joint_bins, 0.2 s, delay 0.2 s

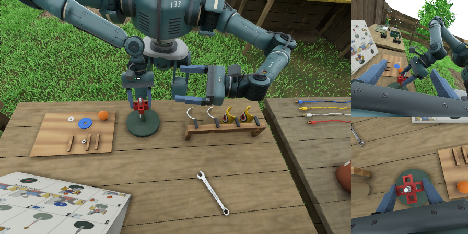R joints 115 22 -115 117 -107 62 88, 456 -24 944, 48 12 -87, 23 -97 -1, 57. L joints 89 56 -84 91 -14 60 -72, 484 117 1113, -6 -99 -16, -99 4 11, 100. Torso joints 344. Base. Camera 833 96 1462, -55 3 -84, -9 99 10

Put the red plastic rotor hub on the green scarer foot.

139 138 134 142 140 137 130 171 137 145 118 145 109 111 154 98 128 128 128 128
